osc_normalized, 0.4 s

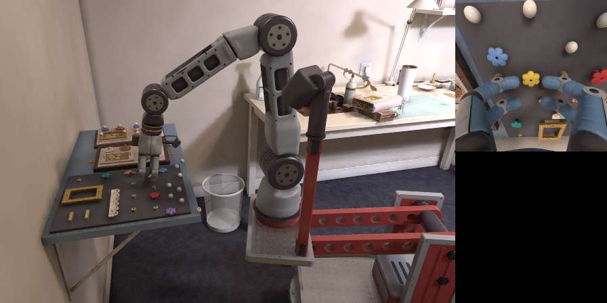R 735 134 843, 18 7 -98, -34 94 1, 32, tips 19 -24 131, 18 24 131, -18 23 130, -18 -24 131. Base. Camera 387 1019 1382, 9 -89 -44, -99 -11 0

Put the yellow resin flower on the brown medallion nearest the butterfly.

[0.001, 0.000, -0.014, 0.000, 0.000, 0.000, 0.50, 0.000, 0.000, 0.000, 0.000, 0.000, 0.000, 0.000, 0.000, 0.000, 0.000, 0.000, 0.000, 0.000, 0.000, 0.000]
